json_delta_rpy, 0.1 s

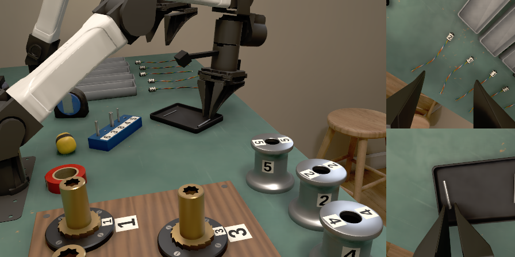R 443 -152 25, -16 -10 -98, -64 76 2, 13. L 389 133 134, 2 0 -100, -50 87 -1, 75. Camera 227 -897 329, 22 89 -40, 97 -25 -3

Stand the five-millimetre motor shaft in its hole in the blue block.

{"right": {"position": {"x": 0.0, "y": -0.8, "z": -2.2}, "rotation": {"roll": -0.1, "pitch": 0.4, "yaw": 0.0}}}
